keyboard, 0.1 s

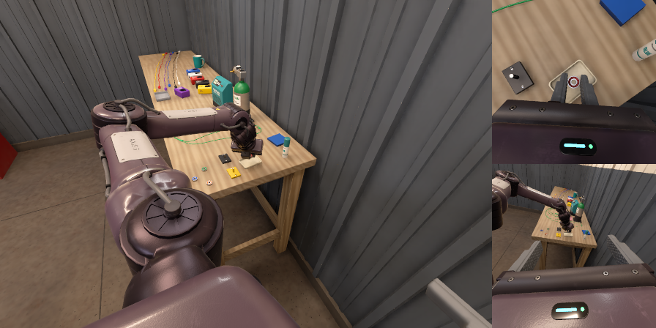R 211 171 81, -32 17 93, 88 -32 35, 110. L 16 523 690, 12 81 57, 98 0 -20, 21. Camera 574, 0 64 77, 100 0 0

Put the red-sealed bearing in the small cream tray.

L> x21
